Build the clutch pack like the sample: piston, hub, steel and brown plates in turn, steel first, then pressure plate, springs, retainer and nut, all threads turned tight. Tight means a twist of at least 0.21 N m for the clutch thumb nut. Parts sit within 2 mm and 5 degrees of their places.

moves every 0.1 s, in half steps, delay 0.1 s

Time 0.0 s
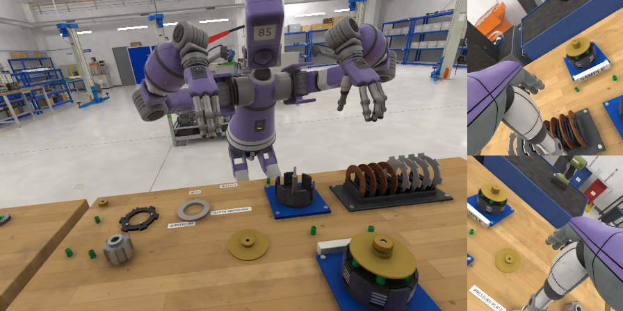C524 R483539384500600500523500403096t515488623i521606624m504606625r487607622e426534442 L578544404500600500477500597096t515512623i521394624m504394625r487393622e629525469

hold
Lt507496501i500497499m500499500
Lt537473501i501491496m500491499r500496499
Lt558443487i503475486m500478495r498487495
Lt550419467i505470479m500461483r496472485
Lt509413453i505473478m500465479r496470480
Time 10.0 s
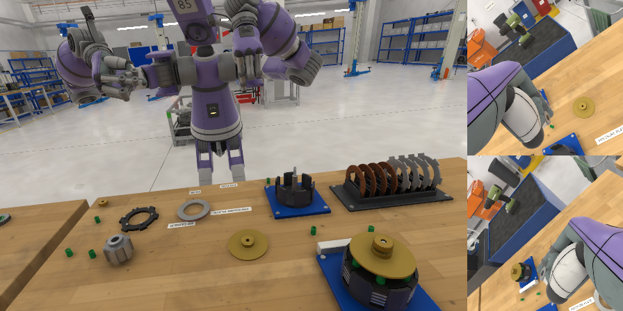C524 R450509379597518484477556421000t521544580i518546624m506544574r490540566e364518458 L505520394500600500493500600000t521456580i518452625m506456575r490460566e555517448

R527482491551522416500e498514502
R521488490559522413500e498516502
R513490489561520413500e498514504
R509492487563516413500e498514504
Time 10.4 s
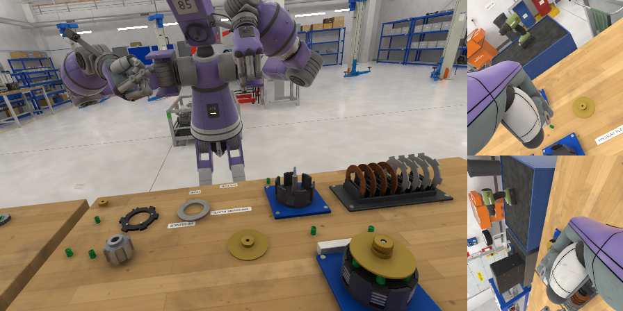C524 R455504376589469466510586449000t521544580i518546624m506544574r490540566e363521458 L505520394500600500493500600000t521456580i518452625m506456575r490460566e555517448

R503496488569512410500e498514504
R497504486573510408500e500518502
R493506487571508410500e498514504
R493510489572502406500e500514502
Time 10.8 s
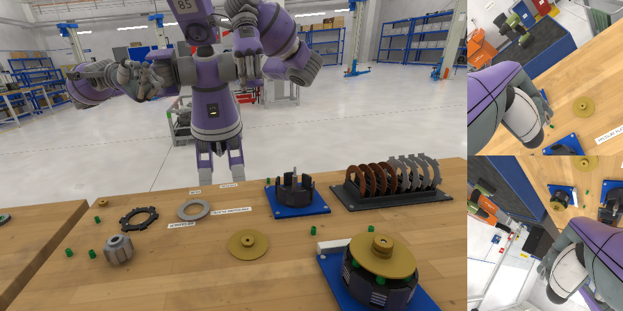C524 R454503372555445437562577486000t521544580i518546624m506544574r490540566e363524459 L505520394500600500493500600000t521456580i518452625m506456575r490460566e555517448

R495510492574498400500e500514502
R500508498575494395500e504516498
R509500507575488388500e509514493
R517500510576486381500e515514486
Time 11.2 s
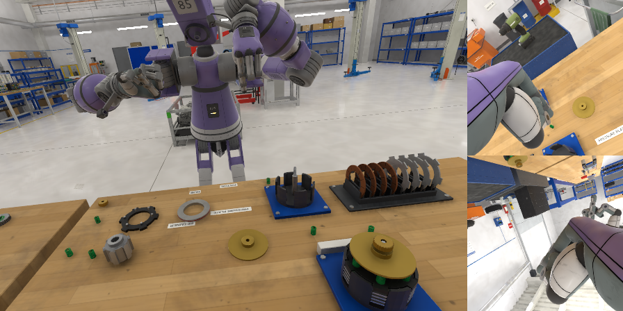C524 R452505370519458411598514514000t521544580i518546624m506544574r490540566e364527458 L505520394500600500493500600000t521456580i518452625m506456575r490460566e555517448

R519502512574486382500e520512482
R517516510572488386500e522510480
R509526509571494392500e522508482
R505544508570498400500e522508482
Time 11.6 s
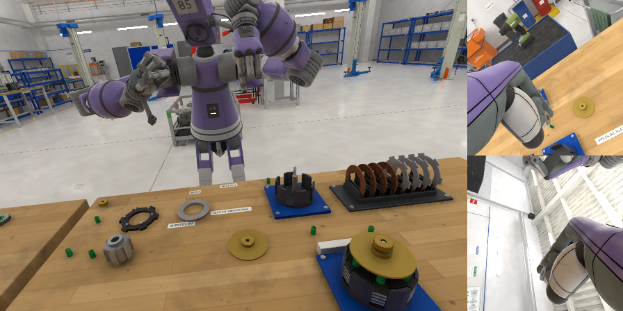C524 R455508372509499400572431507000t521544580i518546624m506544574r490540566e368529455 L505520394500600500493500600000t521456580i518452625m506456575r490460566e555517448

R501556510566504406500e522508484
R497568512563510413500e522508484
R496574517560514423500e522506484
R492582523559520429500e520506484
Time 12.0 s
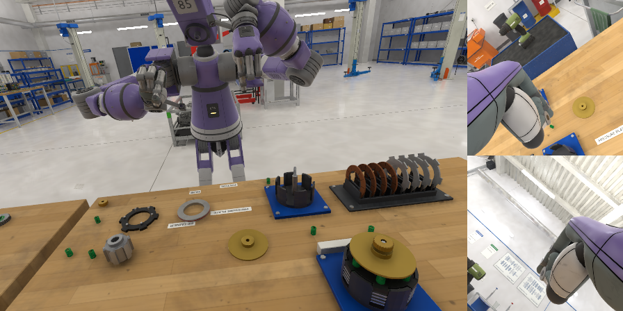C524 R456522374517536408514407466000t521544580i518546624m506544574r490540566e372530451 L505520394500600500493500600000t521456580i518452625m506456575r490460566e555517448

R489582529554524438500e520504484
R488580535549526449500e519502486
R486578540546528457500e519504488
R482570542540530464500e519502488
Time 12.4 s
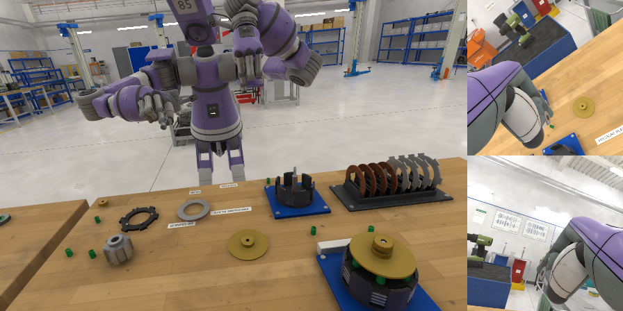C524 R454540381524558422470428437000t521544580i518546624m506544574r490540566e376531449 L505520394500600500493500600000t521456580i518452625m506456575r490460566e555517448

R481564544535530470500e517502488
R481558544530530477500e515502488
R480548542526528483500e515502490
R482540540521524488500e513502493
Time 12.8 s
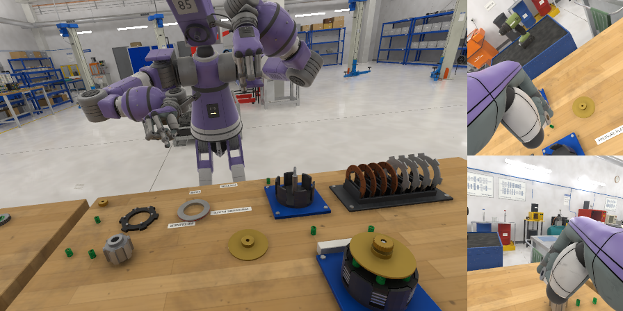C524 R450553391522570432443453432000t521544580i518546624m506544574r490540566e379532447 L505520394500600500493500600000t521456580i518452625m506456575r490460566e555517448

R480536536519522490500e510502495
R483526532515518492500e510500495
R487520526512516497500e510500495
R490516521508512499500e508502495
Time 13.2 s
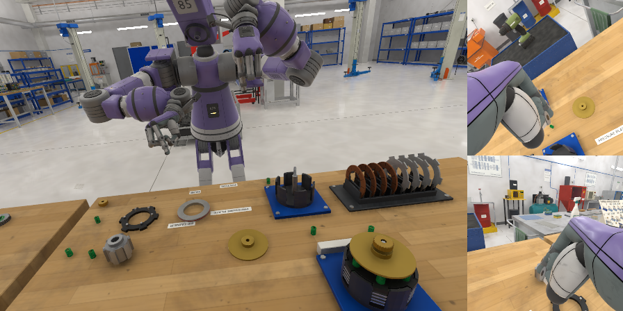C524 R446560398518577438431466436000t521544580i518546624m506544574r490540566e381532446 L505520394500600500493500600000t521456580i518452625m506456575r490460566e555517448

R492510515506508499500e504500498
R495506509504504500500
hold
hold
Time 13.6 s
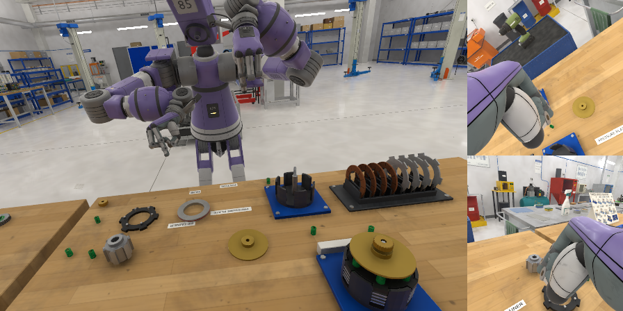C524 R445562401516579440427468439000t521544580i518546624m506544574r490540566e381532445 L505520394500600500493500600000t521456580i518452625m506456575r490460566e555517448

hold
R500524500 L492522499498502504500e511510507
R500548498 L483546496495504509500e522522514
R500576498 L477574492492504515500e526546519
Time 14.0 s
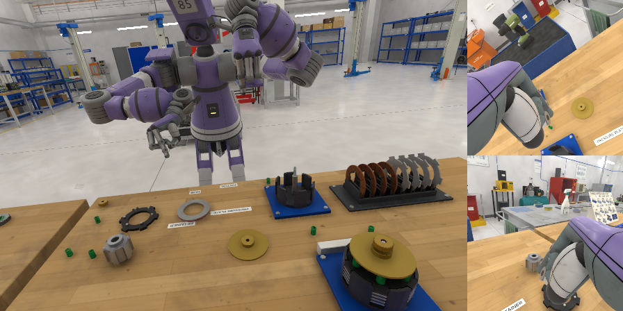C524 R445567401515579440427468439000t521544580i518546624m506544574r490540566e381534446 L503524393497600498494502600000t521456580i518452625m506456575r490460566e557519449

R500588498 L473588493490506519500e525564524
R500602500 L467602491488506521500
R500604500e511546513 L465604492488508521500e511590531
R500602500500502498500e513542511 L465606492488508521500
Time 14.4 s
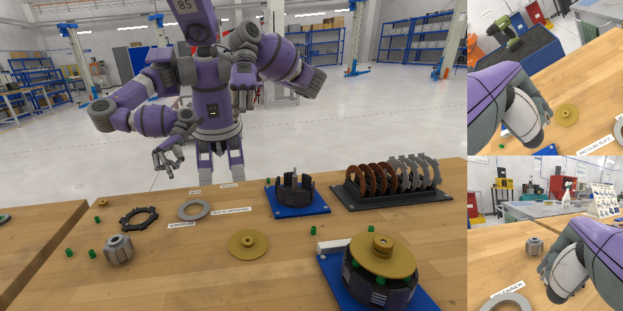C524 R445586401515579440427468439000t521544580i518546624m506544574r490540566e383543448 L496543391483598491498508600000t521456580i518452625m506456575r490460566e561534454

R500594498e515538510 L465606492488506521500
R500574500500500500500e513532511 L467602489488506521500
R500554500e509522507 L467604489488506521500
R498530500 L465608492486508522500
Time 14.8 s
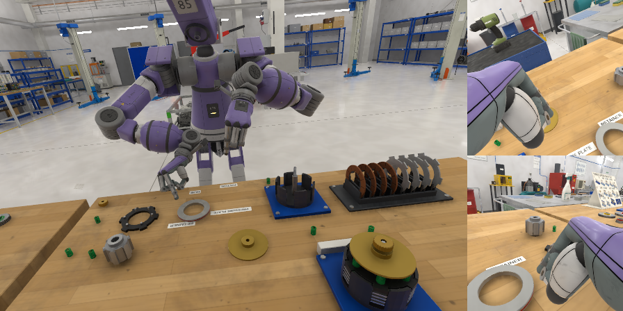C524 R445602401515579440427468440000t521544580i518546624m506544574r490540566e386550450 L488565389468594485501516599000t521456580i518452625m506456575r490460566e562550462

R500510500 L465608492486508522500
L465604492486506520500
L467604491488506519500
L467600491488506519500
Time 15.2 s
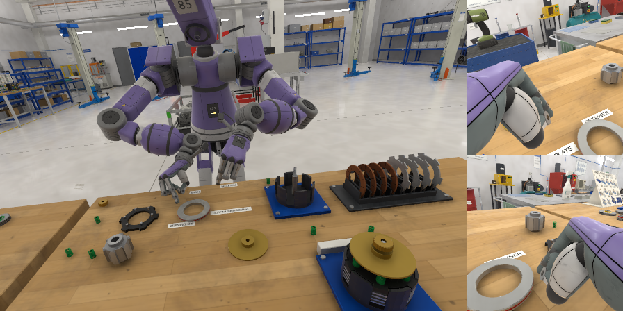C524 R445603401515579440427468440000t521544580i518546624m506544574r490540566e386551450 L481586387454587479503525597000t521456580i518452625m506456575r490460566e559564471

L469596491490506519500
L473574493492504515500
L481556494493504511500
L490530497495502507500
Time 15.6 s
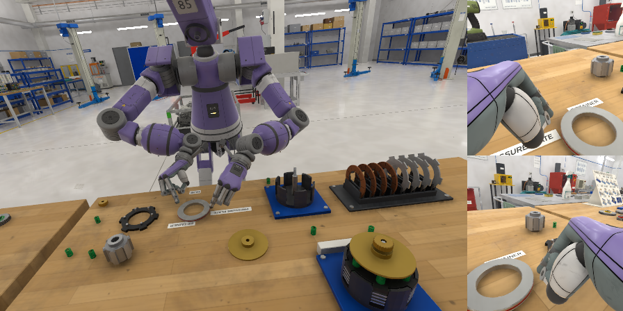C524 R445603401515579440427468440000t521544580i518546624m506544574r490540566e386551450 L475602386444580476504531595000t521456580i518452625m506456575r490460566e553572476

hold
hold
hold
L500502500
R500504500 L500504500
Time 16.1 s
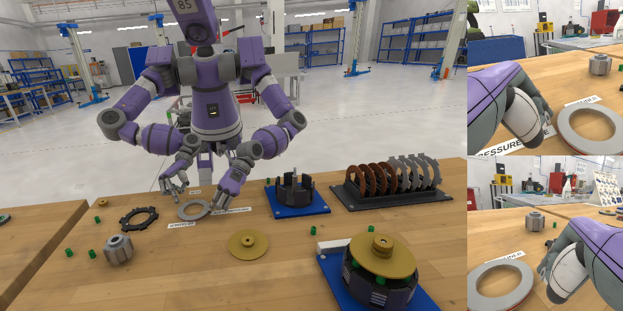C524 R445603401515579440427468440000t521544580i518546624m506544574r490540566e386551450 L474603386443579476504532595000t521456580i518452625m506456575r490460566e553573477

R502510500e499514508 L500508500
R502512500e499520512 L500512500
R500512500e499518512 L500514500
R500510500 L502512500
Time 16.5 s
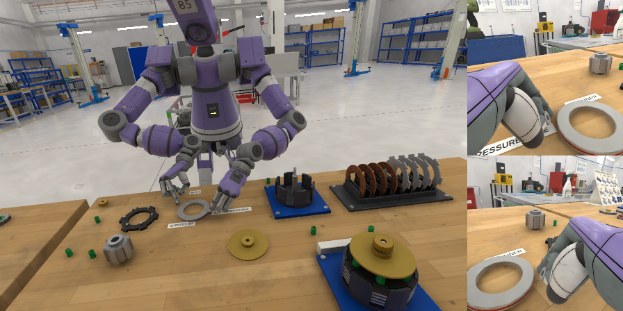C524 R445605401515579440427468439000t521544580i518546624m506544574r490540566e386554452 L474605386443579476504532595000t521456580i518452625m506456575r490460566e552574477

R500512502 L502512502
R502512502 L500512502
R502512502 L500510500
R500498500 L500500500
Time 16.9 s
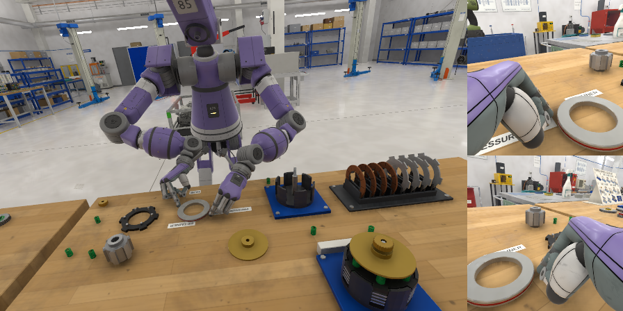C524 R445607401515578440427468440000t521544580i518547624m506544574r490540566e386555453 L475607386443578475503532595000t521456580i518452625m506456575r490460566e552574478

Li499500500
Ri499501500
R500498498
hold
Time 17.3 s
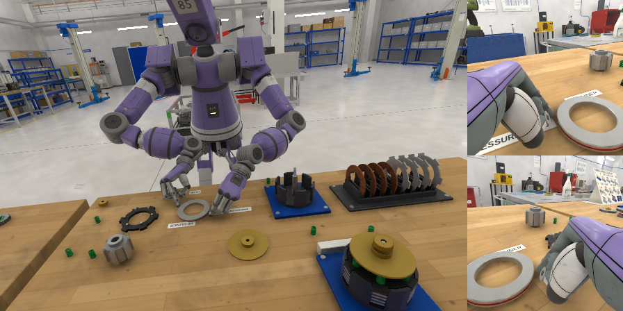C524 R445607401515579440427468439000t521544580i517546624m506544574r490540566e386555453 L475606386443579476503532595000t521456580i517452624m506456575r490460566e552574478

Ri500502501
R504500500i500502501 L498502500
R508500497 L492502503
R512502495 L488502505500500502500
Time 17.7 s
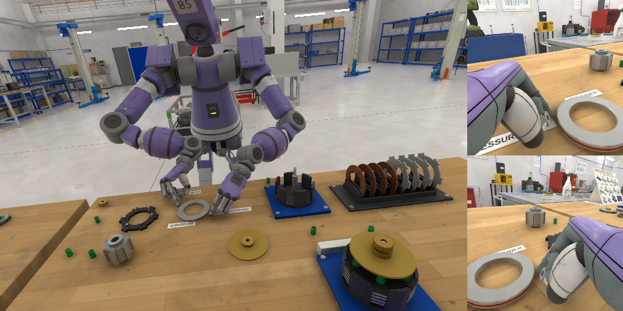C524 R445606401515579440427468439000t521544580i518547624m506544574r490540566e387555453 L474606386443579475503532595000t521456580i517452625m506456575r490460566e551574478

R512502495498500500500 L487502507
R512500495 L488502505
R512500495 L487502505
R512500495 L487502505
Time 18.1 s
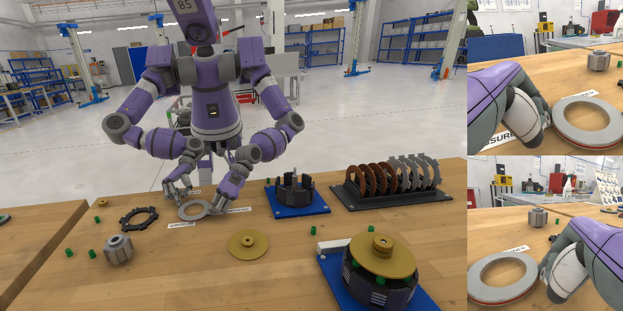C524 R447607400515578440427467440000t521544580i517550625m506544574r490540566e388556452 L473607387443578475503532595000t521456580i517450625m506456575r490460566e551575479

L487502505
R510488497i500495498 L488492505i501505499
R512468497 L492470505
R524446497500494498500i501491497e502476484 L507448505500498502500i501506498
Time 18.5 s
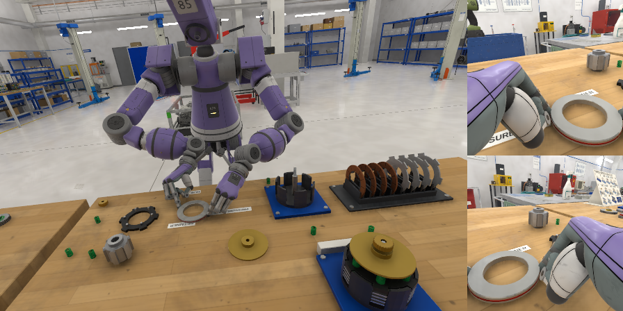C524 R447606399514578440427467440000t521544580i516554626m506544574r490540566e388555452 L473606387444579475503532595000t521456580i516447626m506456575r490460566e551575479

R546436499500490498500i502489496e516474476 L529434509500494502500i501505499
R566438499500486498500i502490497e531480473 L552438515500490502500i501505498
R580448498500484498500i501490497e543486471 L568446517500488502500i501507498
R588454497500482498500i501491497e551488472 L574456518500486502500i501509497
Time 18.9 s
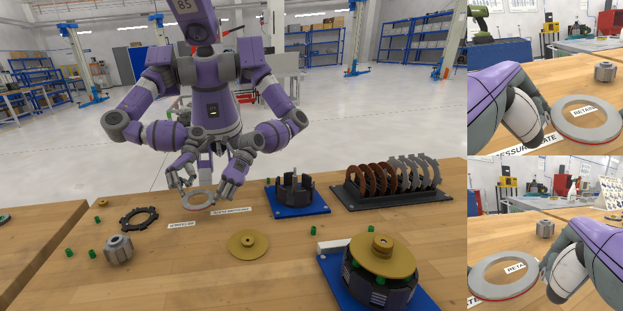C524 R456594399518579441430468436000t521544580i516552626m506544574r490540566e393551447 L482594388445579472497532595000t521456580i517448626m506456575r490460566e560571482

R590460498500482500500i501491497e558490474 L577462520500486502500i501508497
R591462500498482500500i501491497e558490476 L575466520500486502500i502510497
R593464500498480498500e560490478 L577464520500486502500i501509497
R594464498500480498500e560486480 L576464518500486502500i501509497
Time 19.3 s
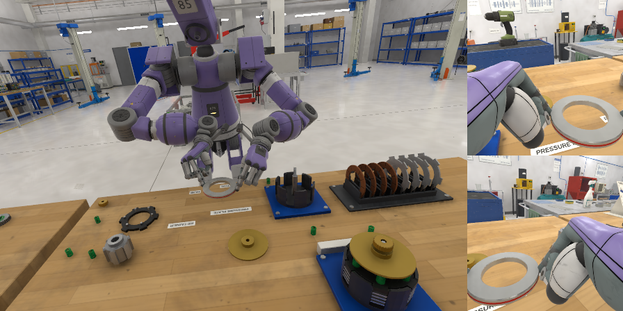C524 R472586399524579443438467429000t521544580i517548625m506544574r490540566e404549442 L500587391449579466486532594000t521456580i517449625m506456575r490460566e570567489

R594464498500480498500e560486482 L576466518500486502500i502510496
R597462500500480498500i501492497e563484483 L576464518500484502500i502510496
R597464500500480498500e563484487 L577464520500484502500i502510496
R595464500500482498500e563482489 L574464518500486502500i501508497
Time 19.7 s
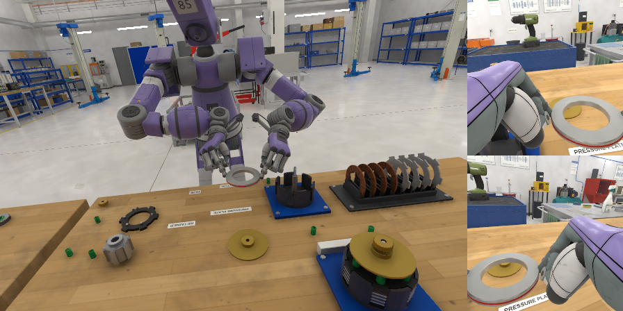C524 R489580398531579447447467422000t521544580i517548625m506544574r490540566e415546438 L518580394453579460475532592000t521456580i517451625m506456575r490460566e580559497

R597464500500480498500e563482491 L574466518500486502500
R595466502500480498500e562482493 L572468518498486502500i501509497
R595466502500480498500e564480495 L574466518498486502500i502511496
R595472502500482498500e562482499 L572472516500486502500
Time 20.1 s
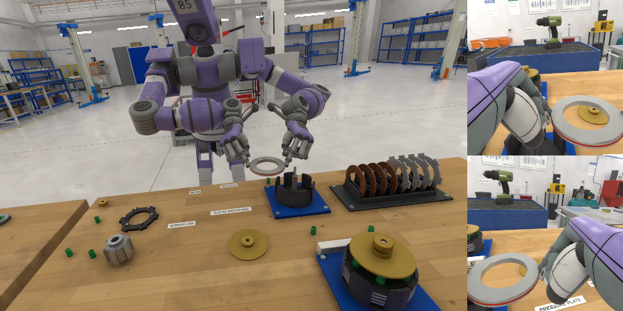C524 R507573398537579451457468416000t521544580i517548625m506544574r490540566e427542437 L536573397458579455465532588000t521456580i517452625m506456575r490460566e588549505

R589486503500482498500e559488504 L564486515500486502500
R575504504500484498500e549498509 L549504511500490502500
R555526504500488498500e535510510 L529528509498494502500i501507497
R537542504500492498500e524524514 L511542505498496502500
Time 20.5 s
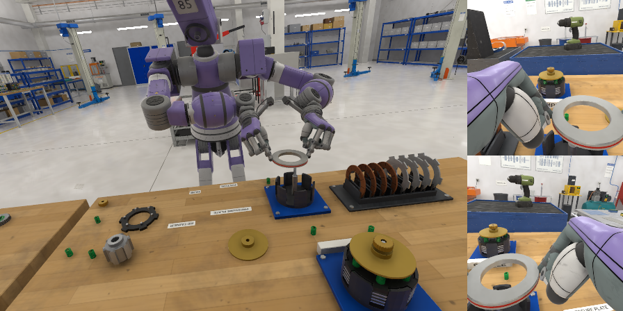C524 R521571397541579454465468412000t521544580i517548625m506544574r490540566e435541438 L550572399463579452457531585000t521456580i517454624m506456575r490460566e591542511

R523552506e512542519 L498552502
R515552506e506546521 L490550499
R513550507e506542521 L488548499i501507497
R513540505e506534519 L486538499i501504498
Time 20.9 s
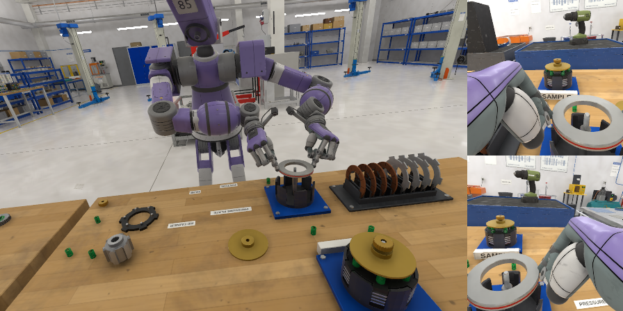C524 R523582397542579455466468412000t521544580i517548625m506544574r490540566e436549441 L552582399464579451455532584000t521456580i518455623m506456575r490460566e589548513

L486520499i500503499
R513506507
Li501504498
Li501504498
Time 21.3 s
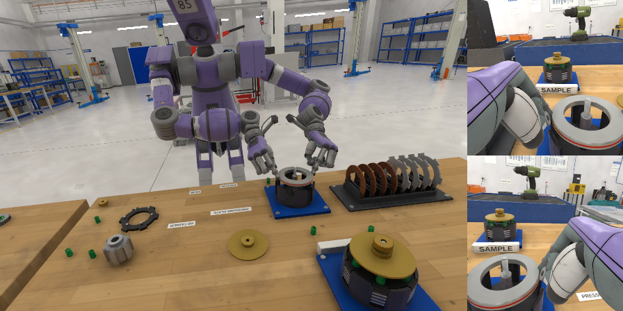C524 R523586397542579455466467412000t521544580i517548625m506544574r490540566e436552442 L552586399464579451455532584000t521456580i517453624m506456575r490460566e588550513

L488498499
Li501507497
Li501509497
R511500505 L488498499498502500500
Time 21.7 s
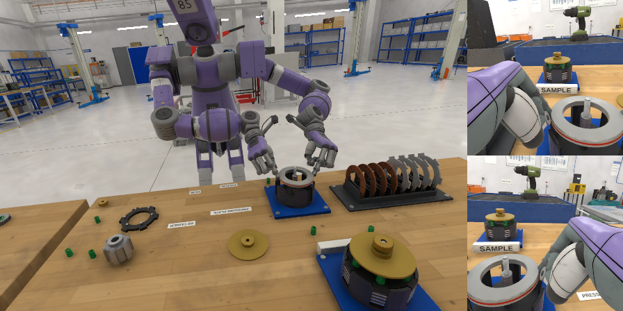C524 R523586397542579455466467412000t521544580i517548624m506544574r490540566e436552442 L552586399464579451455532584000t521456580i517450625m506456575r490460566e588550513

R509504507495498494500 L486502501496502496500i502511496
R507512509493498491500 L484504504493502495500i502509497
R507516509 L484510504494502497500
R509516507497496494500 L484512502
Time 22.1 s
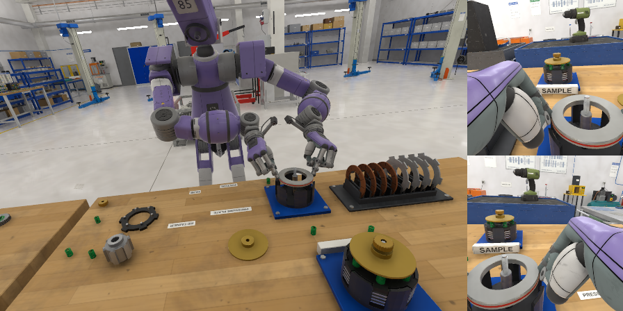C524 R523587398544576452465466413000t521544580i517548624m506544574r490540566e435554443 L552587400467579449456535583000t521456580i517452625m506456575r490460566e587553514

R511518505 L486518499
R513522505 L488522499i501507497
R513532505 L486532499
R513538505e508532523 L486538499
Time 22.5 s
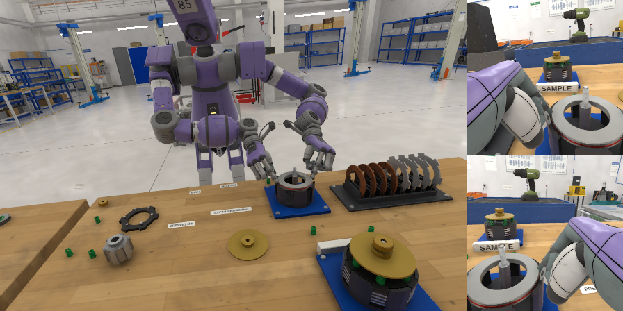C524 R523592397545575452465466413000t521544580i517548624m506544574r490540566e435556445 L552591400467579448456536582000t521456580i517452624m506456575r490460566e585556515

R511540507e509536525 L488540499
R511536507e509534525 L488536499i501507498
R513526505e508526521 L488528499
R513518505e508520517 L488520499
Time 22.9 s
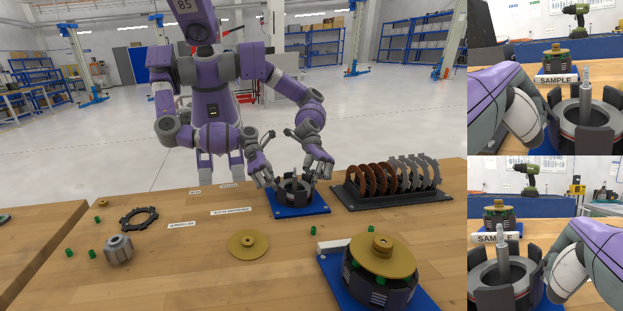C524 R523600398545575452465466413000t521544580i517548624m506544574r490540566e436563450 L552599400467579448456536582000t521456580i517451625m506456575r490460566e582561516

R511508505 Li502509497
Ri501493497
Li502510496
L486500499
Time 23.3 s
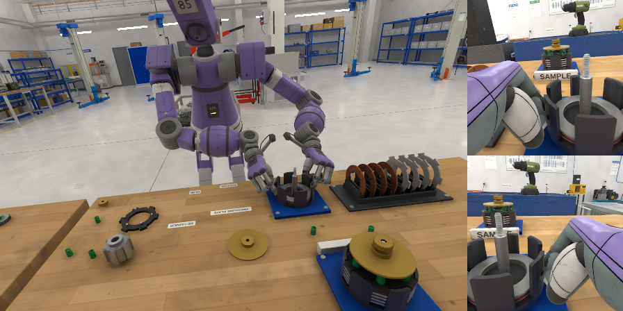C524 R523601397546575452465466413000t521544580i517548625m506544574r490540566e435564450 L552601400467579448456536582000t521456580i518452625m506456575r490460566e581561516

Ri502492496 L488500501
R503498506i501493497 L494498503i501507498
R495496507i501494498 L500496504
R488488505i501496499 L506492503
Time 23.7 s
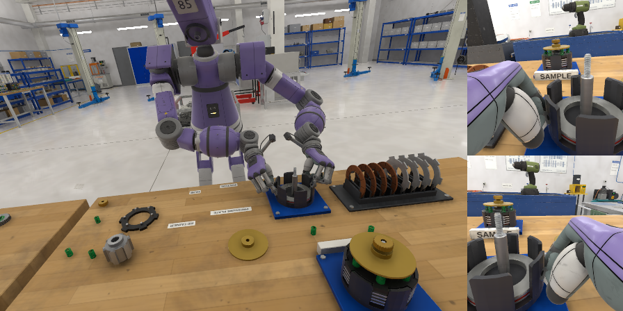C524 R522601398546575452466466413000t521544580i517547624m506544574r490540566e434564450 L552601400466578448456536583000t521456580i518454624m506456575r490460566e581561516

R484480504500500500500i501495498 L513484505
R484464502 L516468502i500503499
R484446500 L517450504i500503499e530452499
R481426494502500502500i500498499e479470476 L512430503500502500500i499501500
